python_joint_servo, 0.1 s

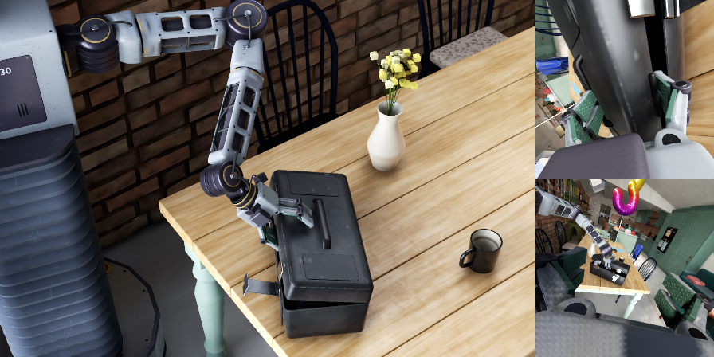R joints 27 23 -2 114 -73 82 -43, 508 -96 502, 1 100 -7, 100 0 3, 112. L joints 68 89 -94 119 34 -82 29, 458 587 180, 24 65 -73, -17 -71 -69, 92. Torso joints 407. Camera 1695 103 1621, -68 23 -69, 34 94 -2
right.servo_j([0.470, 0.393, -0.036, 1.982, -1.271, 1.435, -0.753])
right.gripper.move(0.112)
left.servo_j([1.186, 1.562, -1.632, 2.083, 0.588, -1.434, 0.505])
left.gripper.move(0.092)
torso.move(0.407)

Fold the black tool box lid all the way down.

right.servo_j([0.469, 0.394, -0.035, 1.983, -1.271, 1.436, -0.753])
left.servo_j([1.160, 1.531, -1.648, 2.084, 0.554, -1.447, 0.552])
